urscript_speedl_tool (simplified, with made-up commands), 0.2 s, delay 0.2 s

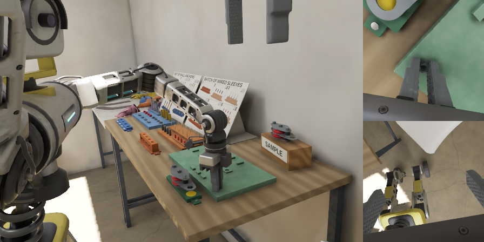R 89 -2 362, 0 100 0, 18 0 -98, 110. L 73 437 777, 0 100 0, 60 0 80, 12. Base. Camera 1308, -2 27 96, 100 9 0

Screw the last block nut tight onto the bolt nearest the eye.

right: speedl(in_tool([0.000, 0.000, 0.000, 0.00, 0.00, 0.00]), a=5)
right: rq_move(0)
left: speedl(in_tool([0.012, -0.005, -0.032, 0.00, 0.00, -0.70]), a=5)
left: rq_move(255)
set_base([0.000, 0.000, 0.00])
